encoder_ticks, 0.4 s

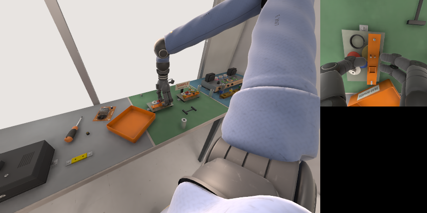R joints -22 130 14 123 -61 25 -27, 580 -485 46, -4 -1 -100, -98 21 4, 32, tips 0 -30 160, 15 25 160, -15 25 160. Torso joints 507. Base. Head -40 37. Camera 121 -63 487, 61 -51 -61, -65 -76 0
1801,3523,2206,3442,1357,2330,1741,32,0,-30,160,15,25,160,-15,25,160,507,0,0,2048,1589,2468

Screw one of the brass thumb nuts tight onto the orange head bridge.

1853,3525,2206,3446,1339,2352,1736,31,0,-27,158,15,26,160,-15,26,160,507,0,0,2048,1590,2468
